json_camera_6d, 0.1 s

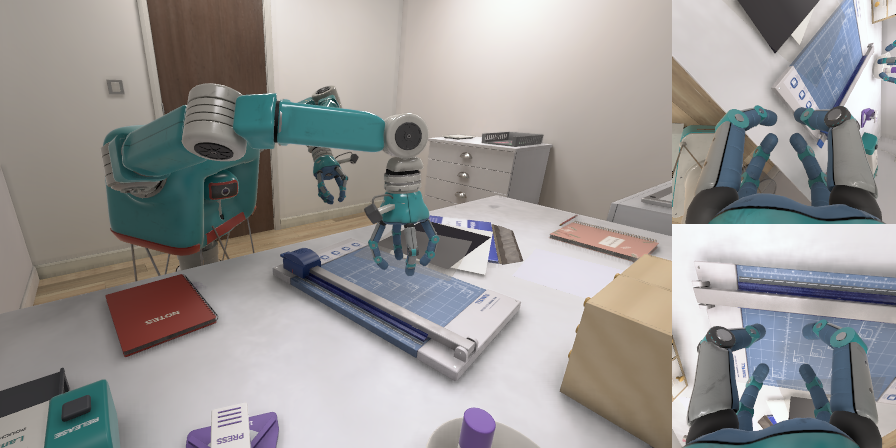R 120 65 602, 7 96 27, -7 -26 96, 56, tips 0 -35 123, 35 0 123, 0 35 123, -34 0 123. L -1 -74 966, 28 91 -30, 69 -41 -59, 29, tips 0 24 122, 19 0 121, 0 -19 121, -18 0 121. Camera 376, 1 -94 -34
{"right": {"position": [0.120, 0.065, 0.602], "rotation": [-0.995, 0.089, -0.048, -0.070, -0.265, 0.962], "gripper": 0.056, "thumb": [0.000, -0.035, 0.123], "index": [0.035, 0.000, 0.123], "middle": [0.000, 0.035, 0.123], "ring": [-0.034, 0.000, 0.123]}, "left": {"position": [-0.001, -0.074, 0.966], "rotation": [0.665, 0.046, 0.745, 0.693, -0.409, -0.594], "gripper": 0.029, "thumb": [0.000, 0.024, 0.122], "index": [0.019, 0.000, 0.121], "middle": [0.000, -0.019, 0.121], "ring": [-0.018, 0.000, 0.121]}}

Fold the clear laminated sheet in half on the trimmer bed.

{"right": {"position": [0.126, 0.059, 0.645], "rotation": [-0.995, 0.056, -0.085, -0.098, -0.306, 0.947], "gripper": 0.056, "thumb": [0.000, -0.035, 0.123], "index": [0.034, 0.000, 0.123], "middle": [0.000, 0.034, 0.123], "ring": [-0.034, 0.000, 0.123]}, "left": {"position": [0.000, -0.059, 0.975], "rotation": [0.567, 0.097, 0.818, 0.746, -0.481, -0.460], "gripper": 0.040, "thumb": [0.000, 0.027, 0.123], "index": [0.027, 0.000, 0.124], "middle": [0.000, -0.027, 0.124], "ring": [-0.027, 0.000, 0.123]}}
